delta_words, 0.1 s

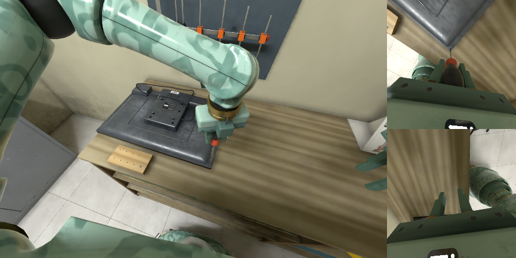R 370 295 100, -1 100 0, -20 -1 -98, 30. L 64 338 224, 1 100 5, 99 -2 15, 35. Base. Head 11 53. Camera 1262, 0 80 60, 100 0 0

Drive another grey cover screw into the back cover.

R away 1 L down 4 away 1 tipnear 1 cw 30 close 35 B500500500
